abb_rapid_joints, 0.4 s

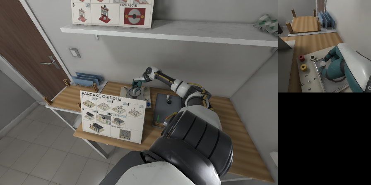R joints 3 63 84 97 -55 -4, 450 -471 989, 1 54 -84, 100 -2 0, 5, tips 16 33 124, 16 60 125, 7 45 63, -10 43 56, -22 42 51. Torso joints 452. Base. Head -49 46. Camera 43 -68 1556, 46 -52 -72, -75 -66 0
MoveAbsJ [2.8,63.1,84.4,97.5,-55.1,-4.0], vmax, fine, tool0;
g_MoveTo 5.2;
Set_thumb [15.6,32.6,124.1];
Set_index [15.8,60.2,125.1];
Set_middle [6.9,45.4,62.5];
Set_ring [-10.5,43.0,55.9];
Set_little [-22.0,41.7,51.1];
Set_torso [451.8];
Set_base [0.0,0.0,0.0];
Set_head [-48.7,45.9];

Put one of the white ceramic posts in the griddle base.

MoveAbsJ [14.9,44.7,84.8,72.9,-63.2,4.9], vmax, fine, tool0;
g_MoveTo 0.0;
Set_thumb [17.1,44.6,120.8];
Set_index [17.6,48.7,121.3];
Set_middle [6.8,44.6,63.2];
Set_ring [-10.7,43.4,55.6];
Set_little [-21.4,40.9,51.3];
